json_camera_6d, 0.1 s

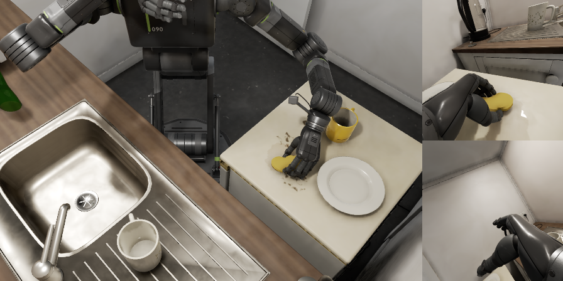R -57 -325 844, 96 26 2, -13 54 -83, 96, tips 15 -12 123, 21 106 124, 4 106 125, -13 107 122, -28 104 102. L 235 73 1172, -44 59 67, 5 -73 68, 38, tips 16 -18 124, 21 -71 125, 4 -71 125, -13 -74 122, -28 -90 109. Camera 1896, 0 -58 -82
{"right": {"position": [-0.057, -0.325, 0.844], "rotation": [0.230, -0.798, -0.558, -0.127, 0.544, -0.830], "gripper": 0.096, "thumb": [0.015, -0.012, 0.123], "index": [0.021, 0.106, 0.124], "middle": [0.004, 0.106, 0.125], "ring": [-0.013, 0.107, 0.122], "little": [-0.028, 0.104, 0.102]}, "left": {"position": [0.235, 0.073, 1.172], "rotation": [-0.895, -0.335, -0.294, 0.052, -0.734, 0.677], "gripper": 0.038, "thumb": [0.016, -0.018, 0.124], "index": [0.021, -0.071, 0.125], "middle": [0.004, -0.071, 0.125], "ring": [-0.013, -0.074, 0.122], "little": [-0.028, -0.090, 0.109]}}

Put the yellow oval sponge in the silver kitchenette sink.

{"right": {"position": [-0.057, -0.324, 0.843], "rotation": [0.229, -0.798, -0.558, -0.126, 0.544, -0.830], "gripper": 0.096, "thumb": [0.015, -0.012, 0.123], "index": [0.021, 0.106, 0.124], "middle": [0.004, 0.106, 0.125], "ring": [-0.013, 0.107, 0.122], "little": [-0.028, 0.104, 0.102]}, "left": {"position": [0.233, 0.085, 1.140], "rotation": [-0.895, -0.333, -0.296, 0.049, -0.734, 0.678], "gripper": 0.035, "thumb": [0.015, -0.021, 0.124], "index": [0.021, -0.071, 0.126], "middle": [0.004, -0.071, 0.125], "ring": [-0.012, -0.073, 0.122], "little": [-0.028, -0.090, 0.109]}}
